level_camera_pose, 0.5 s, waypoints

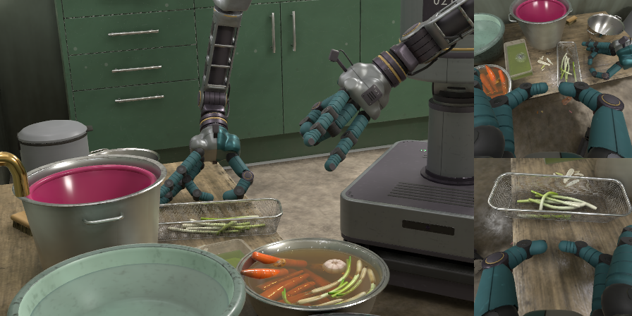R -85 689 1760, 4 67 -74, -100 -4 -8, 24, tips 0 -28 208, 37 161 210, 0 25 210, -37 165 206. L 139 451 1545, -80 60 -4, -5 0 100, 22, tips 0 27 208, 37 -164 207, 0 -23 211, -37 -164 207. Camera 985, -1 31 95, 100 5 0
R479672690504567426400496492024t500500500i500500500m500500500r500500500 L535613636420560496495500600022t500500500i500500500m500500500r500500500

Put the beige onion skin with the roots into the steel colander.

R489672693505567426400498492025i500505495r500499501
